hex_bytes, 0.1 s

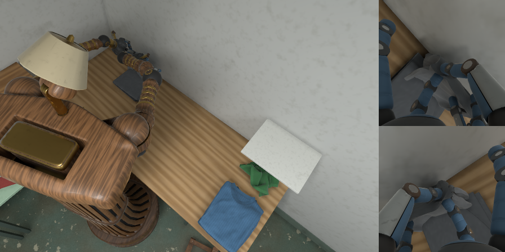R -231 1496 1367, 46 74 49, -35 66 -67, 2, tips 0 -12 175, 115 0 177, 1 10 172, -116 0 177. L -381 1494 1511, 46 74 49, 35 -66 67, 0, tips 0 9 175, 115 0 177, -2 -11 172, -116 0 177. Base. Camera 2520, 5 87 49, 100 -6 0

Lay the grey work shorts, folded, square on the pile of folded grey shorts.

80987D7D580E7F87FCFFF8008008008008008008008008008008008007FA7807CF7F78087E9FFF800800800800800800800800800800800800800800800
